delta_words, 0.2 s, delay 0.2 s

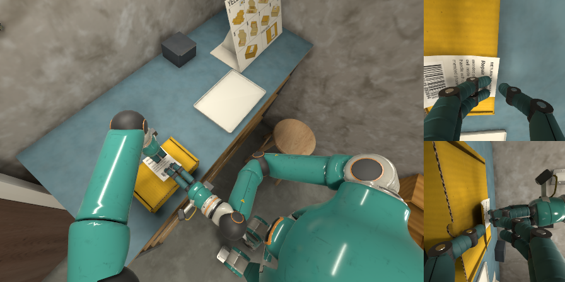R -58 593 167, -73 23 64, -18 -97 15, 21, tips 0 -22 145, 12 15 147, -12 16 147. L -129 614 241, 3 99 16, -76 -8 65, 12, tips 0 15 146, 12 -13 146, -12 -14 147. Base. Camera 1552, 10 90 42, 99 -11 0

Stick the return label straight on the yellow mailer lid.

R down 1 tipaway 0 open 3t500498501i500500500m500500500 L right 1 up 7 near 1 tipaway 0 open 2t500500500i500498500m500500500 B500500500
